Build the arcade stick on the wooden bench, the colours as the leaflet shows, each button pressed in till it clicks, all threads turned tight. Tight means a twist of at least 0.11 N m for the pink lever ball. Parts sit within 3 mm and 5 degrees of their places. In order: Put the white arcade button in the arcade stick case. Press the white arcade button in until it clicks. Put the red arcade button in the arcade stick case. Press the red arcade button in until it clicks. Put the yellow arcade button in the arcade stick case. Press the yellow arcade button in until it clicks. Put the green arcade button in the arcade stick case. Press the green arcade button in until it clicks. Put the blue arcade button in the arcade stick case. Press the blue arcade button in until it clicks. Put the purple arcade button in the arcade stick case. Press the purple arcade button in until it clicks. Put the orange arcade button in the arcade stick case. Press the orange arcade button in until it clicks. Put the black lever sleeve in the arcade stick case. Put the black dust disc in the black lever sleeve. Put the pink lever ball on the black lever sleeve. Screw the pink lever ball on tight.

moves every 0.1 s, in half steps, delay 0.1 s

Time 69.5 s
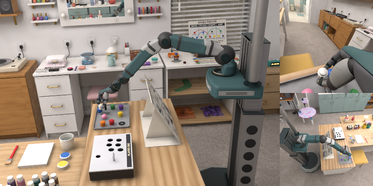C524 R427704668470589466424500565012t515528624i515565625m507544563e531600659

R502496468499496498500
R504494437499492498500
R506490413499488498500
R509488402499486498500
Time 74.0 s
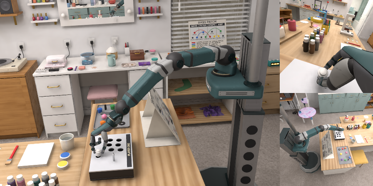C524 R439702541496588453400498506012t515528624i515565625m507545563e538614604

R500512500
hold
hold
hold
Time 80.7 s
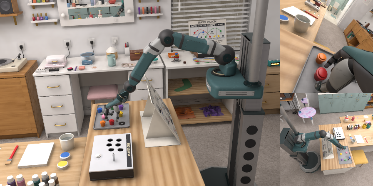C524 R446715639497599483403501522028t515517624i515576626m507543574e532594645

R500502500
hold
hold
hold
Rt500511500i500488500
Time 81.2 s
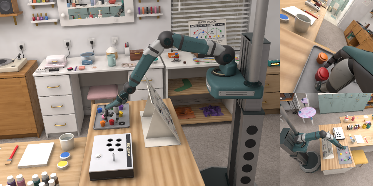C524 R445716639496599483402500522028t515517624i515576626m507543574e531595645

hold
Rt500501500i500497500
Rt501504499i501496498m500500499
Rt500508498i501492498m500500497
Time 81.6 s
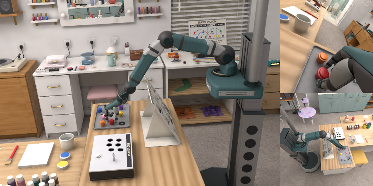C524 R445715639496599483402500522019t515523625i515570626m507543574e531595645

Ri501493498
Rm500500497
Rt501508499i501494499m500500497
R500492500m500500497
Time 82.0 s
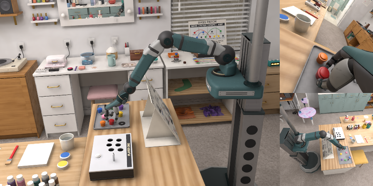C524 R445715639496599483402500522016t515524624i516567625m507544571e531595645

R500482500m500500497
R500468500
R500456500t501506499m500500497
R500454500
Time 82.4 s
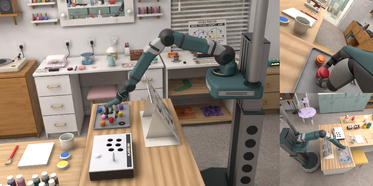C524 R445712639496599483402500522016t515525624i516568625m507544568e532593645

R500460500m500500497
R500472500
hold
Rt500507498m500501498
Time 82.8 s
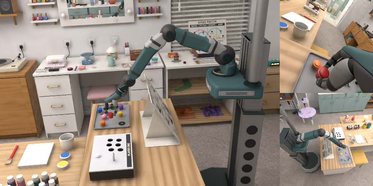C524 R445703639496599483402500522016t516525624i516568625m507544564e535586645

hold
hold
R504494467500494500500
R506490431500488500500
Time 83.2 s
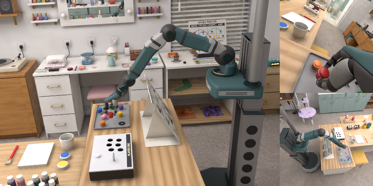C524 R445703639496599483402500522016t515525624i516568625m507545563e535586645

R507486407500484500500
R510484396500482500500
R512484391500482500500
R512484388500482500500
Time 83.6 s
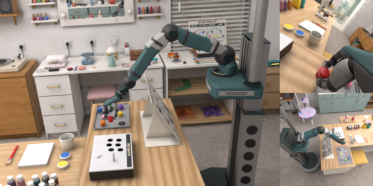C524 R447700619498599483400500510016t515525624i516568625m507545563e536584637

R511482386500482500500
R510482387500482500500
R511482386500482500500
R511484386500482500500
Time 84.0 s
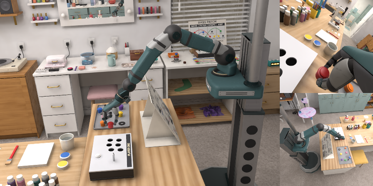C524 R449697596501599483400500496016t515525624i516568625m507545563e538584627

R512484388500482500500
R511484386498484501500
R511486386498484501500
R512492391500484500500
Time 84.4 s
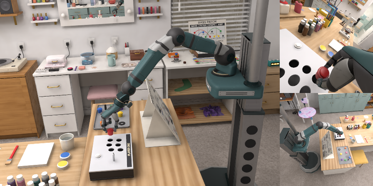C524 R452693572503599483401500483016t515525624i516568625m507545563e541586617

R511508405500486500500
R510528427500490500500
R505532457
R502528485498498501500t501507499
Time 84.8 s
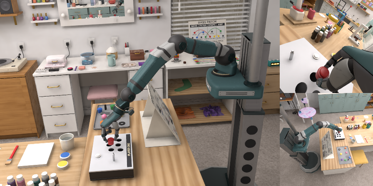C524 R453697554505599484403501474016t515525624i516568625m507545563e541593608

R501520497
R502514499
hold
hold
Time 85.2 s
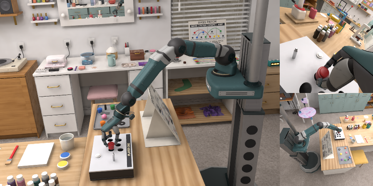C524 R454700553504598483403500474016t516525624i516568625m507545563e541596606

hold
R499502503
R499508503
R499510503
R500508500
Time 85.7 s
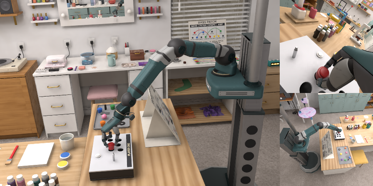C524 R454702553504598483403500474016t516525624i516568625m507545563e540597606

R500510500
R500512500
hold
R500502500
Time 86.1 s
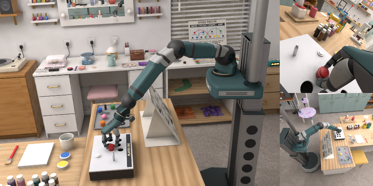C524 R453704553504598483403500474016t516525624i516568625m507545563e540599606

hold
hold
R500502500
R501504502
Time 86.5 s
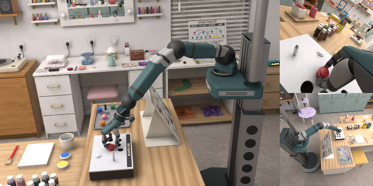C524 R453704553504598483403500474016t516525624i516568625m507545563e540599606

R501504502
R500506500t501505499i500495499
R500504500t500502500i500498500
Rt500499500i500501500
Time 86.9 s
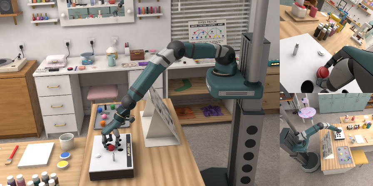C524 R453705553504598483403500474016t516525624i515568625m507545563e540600606

Rt500497500i501503500
Rt500496500i501504500
Ri500503500
Rm500499502
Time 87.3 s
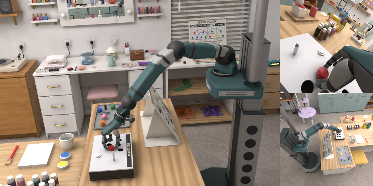C524 R454705553504598483403500474022t516522624i516572625m507545563e540600606

Rm500499505
R501498502m500499507
R504484502502500496500t499499500i499501500m500499507
R510472501504500491500m499500506
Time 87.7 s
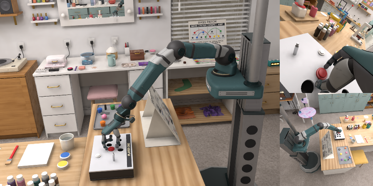C524 R454705554505599483403500474023t516521624i516573625m507543568e540600606

R520472502508502481500
R531484505512502474500m500501503
R521496504509502480500
R507506500
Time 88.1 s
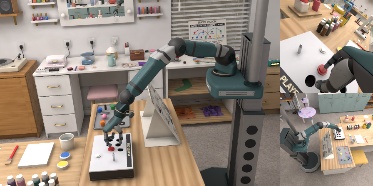C524 R459700555518598489404515475024t515520624i515574625m506543574e541596606

R503516501501500497500
R500518500
R500520500
R503524501
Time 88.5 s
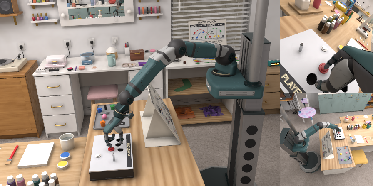C524 R459702555519598490404516476023t515520624i515573625m507544574e540598606

hold
Ri500504501
Ri500505501
hold
R505516501t500497500i500509501
R506492510502500496500
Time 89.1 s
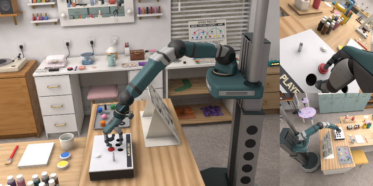C524 R458702555518598489404515476023t515520624i516571625m507544574e540598606

R505466525502502496500i499510501
R502452555502504499500
R502458585503506501500i499498500
R500482602503508501500i500496500
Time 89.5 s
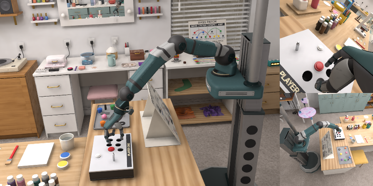C524 R459697560519598490404516477030t515517624i515581626m507544574e541591609

R498502606504508500500
R499510608505508501500
R500512609504508502500
R500512609504510502500
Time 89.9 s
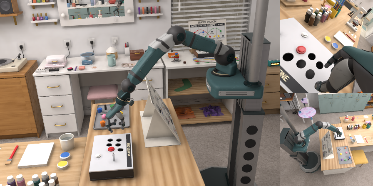C524 R459695582517598492403515483029t515517624i515577626m507544574e541583619

R498512610504510502500
R498512610505510501500
R500512609504512500500
R500510609504512500500
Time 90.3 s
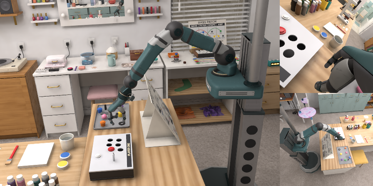C524 R459698605515599493401514491029t515517624i515577626m507544574e540579628

R499512612505512501500
R498512610504512502500
R501512611505512501500
R498512610505510501500
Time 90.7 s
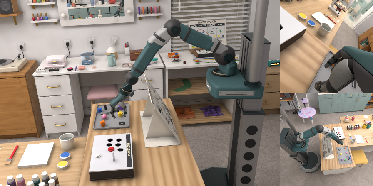C524 R459700627513599495401513500029t515517624i515577626m507544574e539578639

R499512612504512500500
R500512609504512500500
R500510605505510501500
R499508589505508501500
